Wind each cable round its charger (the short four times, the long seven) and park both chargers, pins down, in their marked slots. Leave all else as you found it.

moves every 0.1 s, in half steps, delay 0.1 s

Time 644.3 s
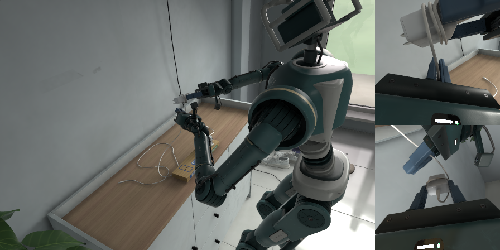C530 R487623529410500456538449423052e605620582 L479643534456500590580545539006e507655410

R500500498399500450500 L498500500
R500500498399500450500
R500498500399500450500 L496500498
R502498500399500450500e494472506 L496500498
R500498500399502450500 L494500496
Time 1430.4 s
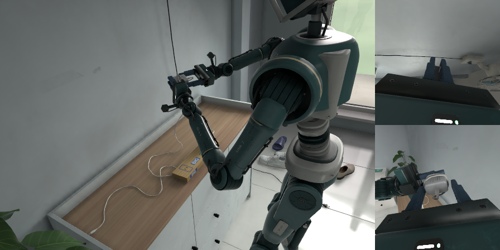C530 R487602529410500456458471586070e604591584 L474602529460471587513404473014e520642414

hold
R500500498
Re504518496
Re506526494
R500500500508500504500e506524494
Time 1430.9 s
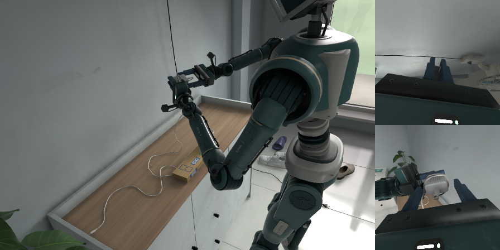C530 R487602529410500456458471586078e604592584 L474602529460471587513404473014e520642414

R500500500523500511500e506514498
R500500498529500514500e507536490
R500498498529502514500e513570477
R500500500529504512500e513572473
R500500504529506510500
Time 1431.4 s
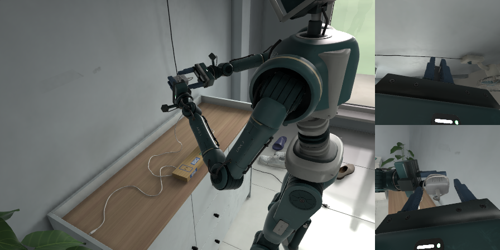C530 R487602529410500457463449578078e606606579 L474602529460471587513404474014e520642414

R500498502529504512500
R500500502529504512500
R500500500549502521500 L498500500
R500500500580500534500
R500500500601498544500 L492500496
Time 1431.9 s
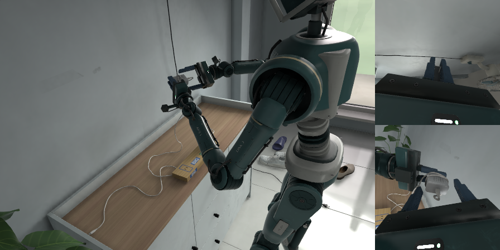C530 R487602529408502461473424559078e607610577 L474602529460471587513404473014e520642414

R500500500605496548500 L486500493
R500500500603492548500 L481498491
R500500500603490550500 L481498491
R500500500603492552500 L479500491
R502502498603494552500 L479500491
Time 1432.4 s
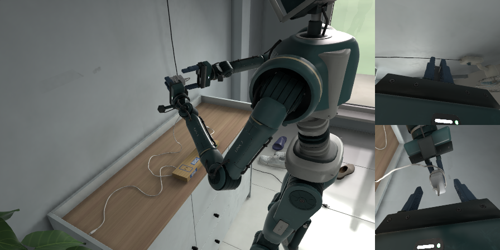C530 R487602529410500457520411459078e606601581 L470602527459471587513404474014e518641412

R500500500601496550500 L488498493
R500500500603500552500
R500500500603500554500
R502500498601500552500 L500500500
R500500500601500552500
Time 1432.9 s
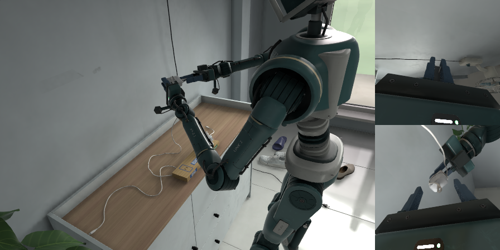C530 R487602529411499455545500411078e606601581 L467602526459471587513404473014e517640411

R500500500601500552500
R500500500603502552500
R500498500603502552500
R500498500603500552500
R500500500603500552500
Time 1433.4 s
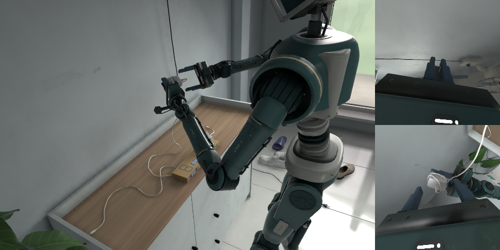C530 R487602529411499455525582449078e606601581 L467602526459471587513404473014e517640411

R500502500601500552500
R500500500601500552500
R500500500601500552500
R500498498601500552500
R500500500603500554500e503526490
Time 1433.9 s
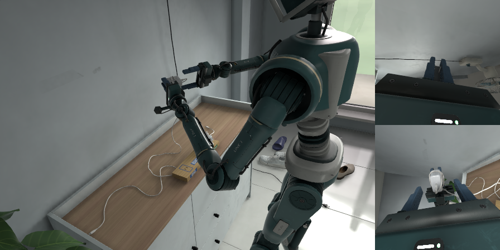C530 R487602529411499455474583550078e606604580 L467602526459471587513404473014e517640411

R500500500603500552500e503534484
R500500500603502552500
R500498500601500552500
R500500500603502550500
R500502500605506550500e502510496
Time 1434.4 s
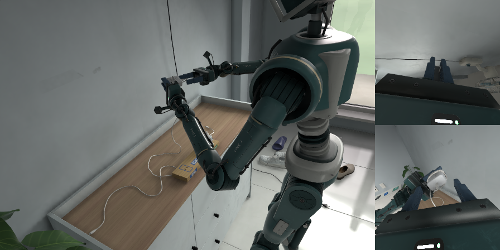C530 R487602529411500455455499589078e607611577 L467602526459471587513404473014e517640411

R500500500607508548500
R500500500605506546500
R500498502607504546500
R500500502605500546500
R500502500603496546500
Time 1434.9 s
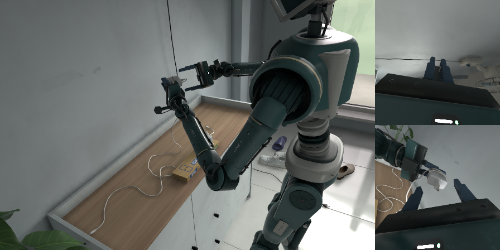C530 R487602529408502461485406531078e607610577 L467602526459471587513404473014e517640411

R500500500603492548500
R500500500603490550500
R502500500603490552500
R502500498603494552500
R500500500601498552484
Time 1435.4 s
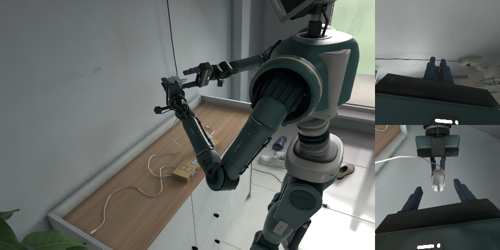C530 R487602529410499456527420447078e606600581 L467602526459471587513404473014e517640411

R500500500603500552500
R500500500601502550500
R500500500587502543500
R500500498564502532500
R500500500537502520500
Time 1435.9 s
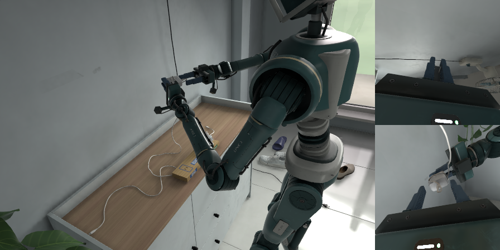C530 R487602529410500456544510411062e606600581 L467602526459471587513404473014e517640411

R500500500514500507500
hold
hold
hold
hold
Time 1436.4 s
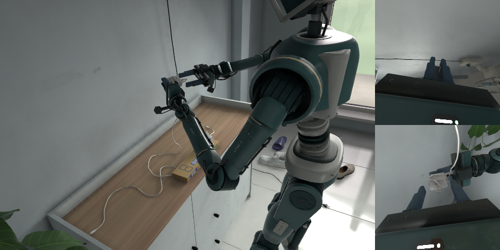C530 R487602529410500456542529414062e606601581 L467602526459471587513404473014e517640411

R500500500500500500494
L504502504
L508502506
L510504505
L510502505
L510502505
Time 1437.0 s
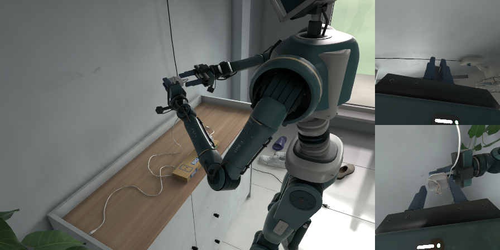C530 R487602529410500456542529414056e606601581 L469603527459471587513404474014e518641412

L510500505
L510500505
L510500505
L510500503
L510500503
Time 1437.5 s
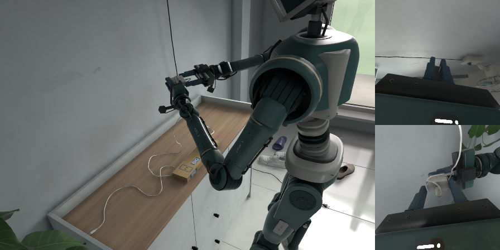C530 R487602529410500456542529414056e606601581 L472603528460471587513404473014e520642413

L510500505
L508500506
hold
hold
R500500500500500500460
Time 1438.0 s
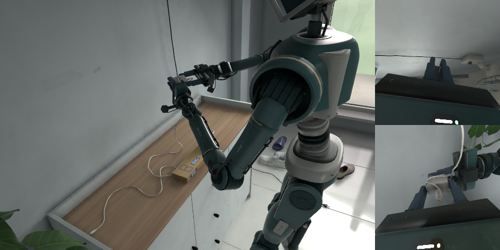C530 R487602529410500456542529414056e606601581 L474603529460471587513404473014e521643414

R500500500500500500460
R500500500500500500460
R500500502500502500490
R500500502500502500490
R500500502500500500490
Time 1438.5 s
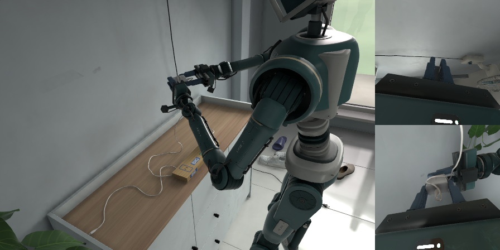C530 R487602529410500456542529414050e606601581 L474603529460471587513404473014e521642414

hold
hold
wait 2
L500498498500500498513
hold
L502500500500500500500
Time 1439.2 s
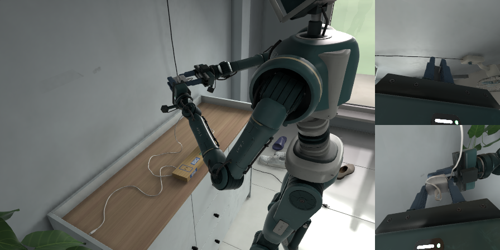C530 R487602529410500456542529414050e606600581 L474603529459471586512404474019e521642414

hold
L505504490500500500533
L514512467
L529522442496500506500
L544532421491498517500
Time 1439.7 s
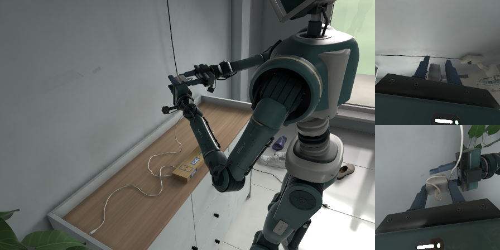C530 R487602529410500456542529414050e606601581 L476605524459471587513404474049e524644407

L546536425478494535500
L540534456461488560500
L531532486450484579500
L526530499445484587500
L526528501445484587500
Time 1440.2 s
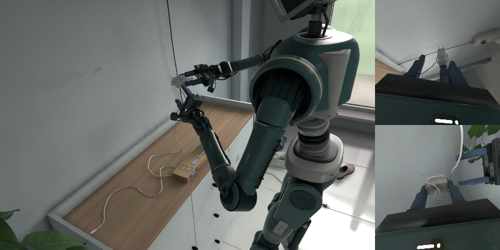C530 R487602529410500456542529414050e606601581 L485613511463478590552415501060e524641390

L524528497445484587500
L520530497447484581500
L516526497452486573500
L514522497459490560500
L510516497470492544500
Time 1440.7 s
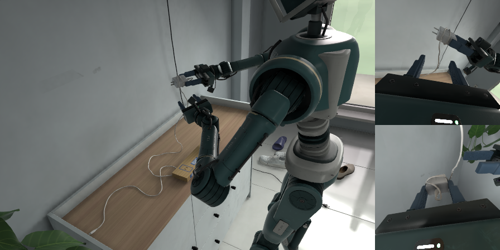C530 R487602529410500456542529414050e606601581 L491620510460495592591487539060e505624385

L508508500482496527500
L504504500493498512500
hold
hold
hold
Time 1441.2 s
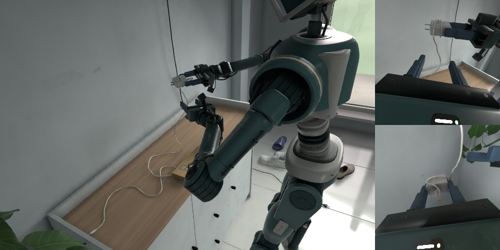C530 R487602529410500456542529414050e606601581 L492623510457500590589514543060e502621386

L491500525494500508486
L481502551491500519500
L470502574493500516500
L464502580496500508500
L470498566
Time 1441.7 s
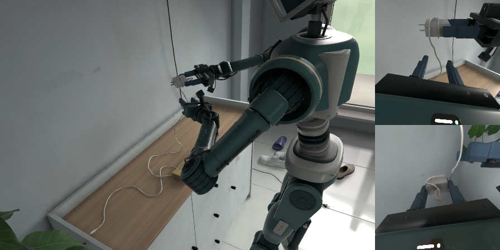C530 R487602529410500456542529414050e606601581 L489623519457500590588524542046e499622396

L480498541498500500463
L491500519
L498502506500500498500
L502502502502500498500
L504502502502500498500
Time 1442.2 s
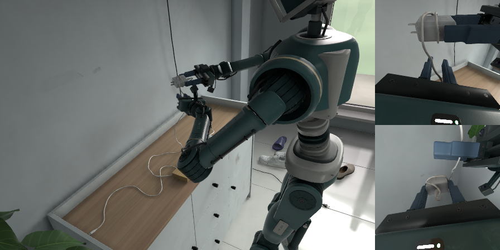C530 R487602529410500456542529414050e606601581 L484623530457500590587526541019e497622405

L504504504502500496500
L506506508502500494497
L511508511504500492500
L513512511505500490500
L515514513505500488506
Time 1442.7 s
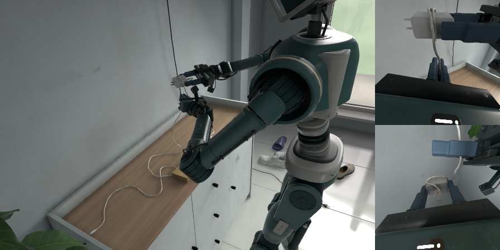C530 R487602529410500456542529414050e606601581 L485625531457500590588521542003e498624407

L515514515507500486500
L515514517507500488500
L515512515505500490497
hold
hold
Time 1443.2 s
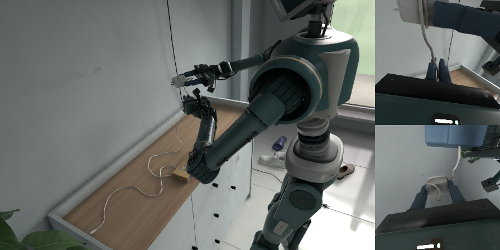C530 R487602529410500456542529414050e606601581 L490628536457500590590508543005e503630411

L500500500500500500506
hold
hold
hold
hold
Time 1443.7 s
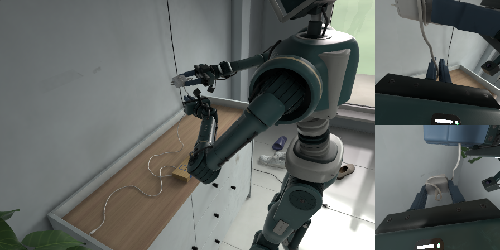C530 R487602529410500456542529414050e606601581 L490629536457500590590507543008e503630412

hold
hold
hold
R500500500475500487500
R500500498446498473500
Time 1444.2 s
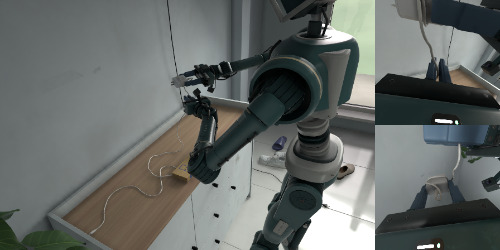C530 R487602529410500456542529414050e606601581 L490629536457500590590507543008e503630412

R500498500422498462500 L494496498496500506500
R500498500407498453500 L488492499493500514500
R500500500401500450500 L480488499489500523500
R500500500401500450500 L476488499486500529500
R500500500399500450500e496484504 L474484499484500533500
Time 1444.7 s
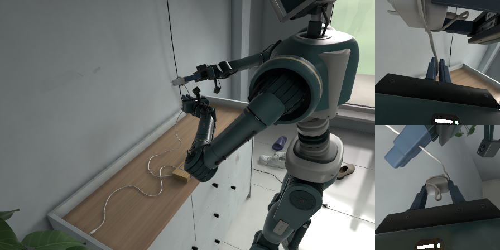C530 R487602529411500455536441428050e605599582 L487627536457500590588521542008e499625411

R500498502401500450500 L474484497484500533500
R500498500399500448500 L478486497486500529500
R500500498399500448500 L484490499489500525500
R500500500399500450500 L488494499495500514500
R502500500401500450500
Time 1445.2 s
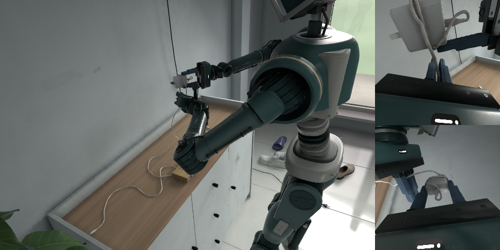C530 R487602529411500455499400502050e604593583 L481623535457500590579548538008e494619411

R500498500401500450500 L500498500498500502500
R500498500401502450500
R500500500411506455500e496494500
R500500500422510460500
R500500502424512460500 L500500500
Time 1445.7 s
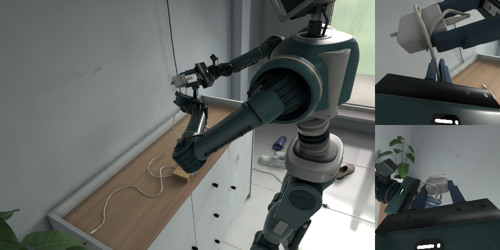C530 R487602529410500457463450578050e603589584 L480623535457500590578550537008e493618411

R500500502414508459500
R500500500401504456500 L500500500500500500497
R500500500397500456500
R500496500395496456500
R500496500395494458500 L500502500500500500506
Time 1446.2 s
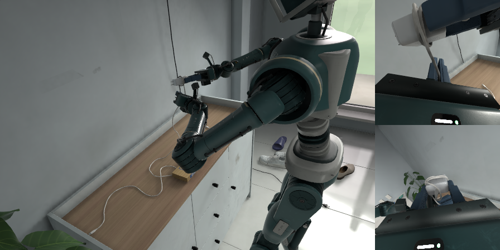C530 R487603529408503460465540584050e604593583 L480623535457500590578550537003e493618411

R500494500395494458500
R500494498397496454500
R500500498399498450500 L500500500502500498497
R500500500401500450500 L500500500504500496500
R500500500399500450500 L500500500504500496505
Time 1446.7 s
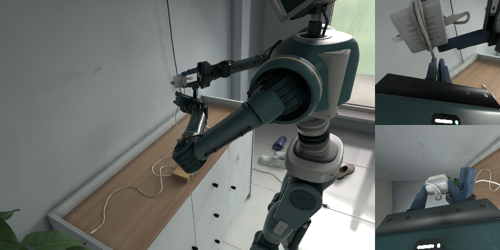C530 R487602529411500455496600507050e606601581 L480623535457500590578550537003e493618411

R500498500399500450500 L502502500502500496500
R500496500399500450500 L502504500502500494500
R500500500399498450500 L500500500502500494500
R500500500399500450500 L500500500502500496500
R500502500401500448500
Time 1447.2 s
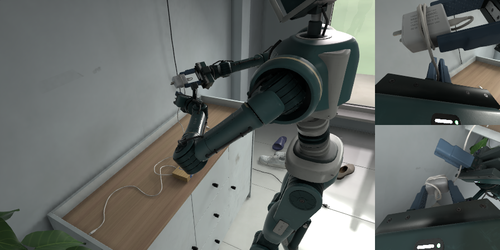C530 R487602529411499455540546420050e606601581 L480623535457501590581544538006e494619411

R502502498401498448500
R500498500399500450500
R500498500401500450500
R500500498401500450500
R500500500399500450500
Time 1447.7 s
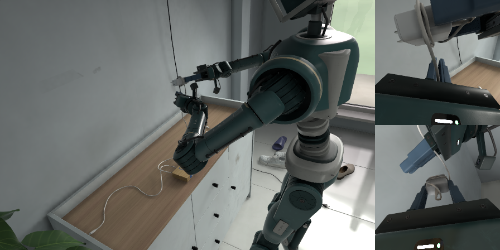C530 R487602529411500455537444426050e605599582 L480623535457500590581544539006e494619411

R500498500399500450500
R500498502399500450500
R500500500401500450500 L502500500502500498500
R500500500401500450500e496484504 L502500500502500496500
R500500500401500450500 L502498502502500496500
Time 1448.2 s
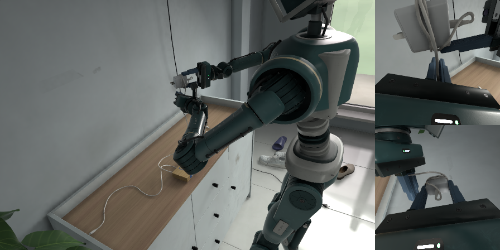C530 R487602529411500455497400508050e605596583 L481623535457500590582543539006e494619411

R502500500399500448500 L502498502
R500500500401500450500 L502500500502500496500
R500500500405502453500 L502500500
R500500500426502462500e498490502 L502500500502500498500
R500498500452502475500
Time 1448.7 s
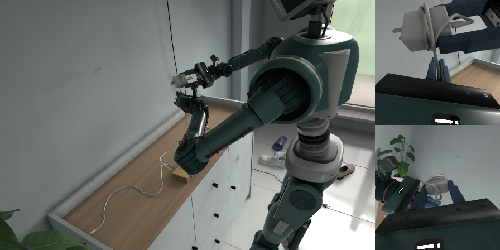C530 R487602529410500456461455580050e603590584 L481623536457500590583540539006e494620411

R500498500477500489500
hold
R500500500500500500500
hold
hold
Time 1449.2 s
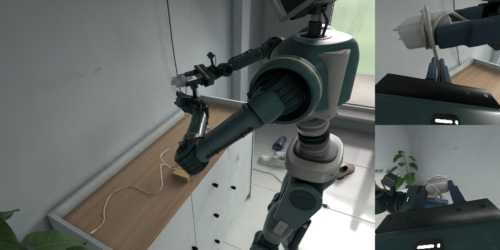C530 R487602529410500456458471586050e603590584 L481623536457500590583540540006e494620411

hold
hold
hold
L500500500500500500524
hold
hold
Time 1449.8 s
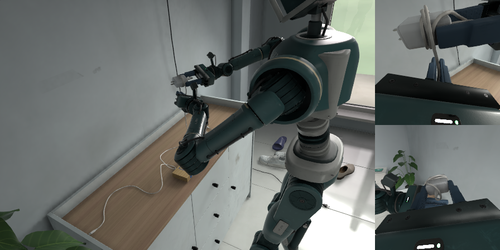C530 R487602529410500456458471586050e604590584 L481623536457500590583540540015e494620411

hold
L502500500500500500516
L507500486504500492500
L518498461507502484500
L530494432513502473500
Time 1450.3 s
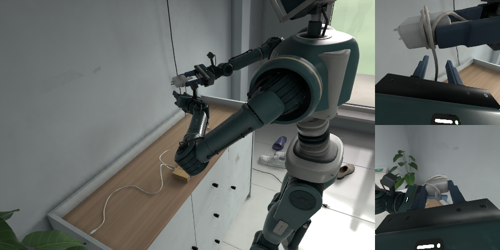C530 R487602529410500456458471586050e604591584 L482623534457500590584537540045e495620410

L539494410518500463500
R500498500 L537490410527502448500
L528482424538506434500
L511478449548512423500
L493474478553514419500
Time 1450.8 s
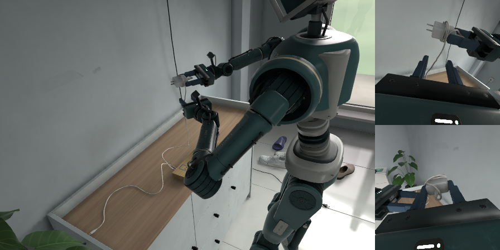C530 R487602529410500456458471586050e604590584 L491620514459498591591491541044e503624389

L482472493555516417500
L478472497555516417500
L478472495555516417500
L478472495557514417500
L474474503550512427500
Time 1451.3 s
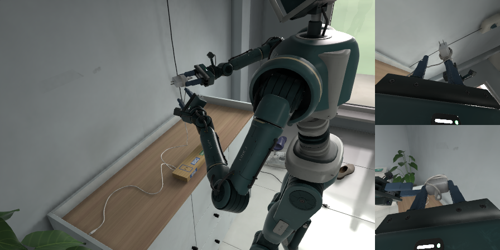C530 R487602529410500456458471586050e604590584 L487613511464481591555416504045e522639388

L471474520539510442500
L472476532524506465500
L478482535511502485500
L489490525
L497496510
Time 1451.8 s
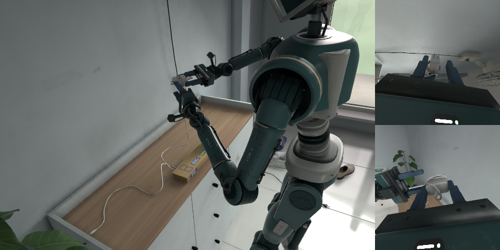C530 R487602529410500456458471586050e604590584 L480607517459470586512404473044e529645402

hold
hold
hold
L493498510500500500482
L485494523
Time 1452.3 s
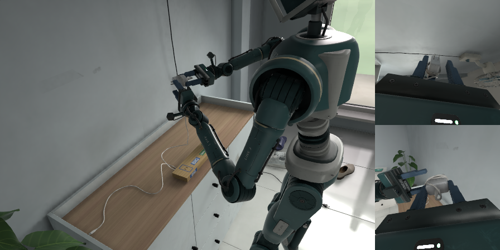C530 R487602529410500456458471586050e604590584 L480606518459470586513404473044e528645403

L478490537
L476488543
L482488535
L489492523
L497496510
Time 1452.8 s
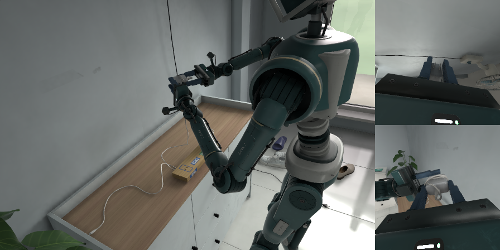C530 R487602529410500456458471586050e604590584 L474604527459470586513405473026e522643412

hold
hold
L500500500500500500474
hold
hold
hold
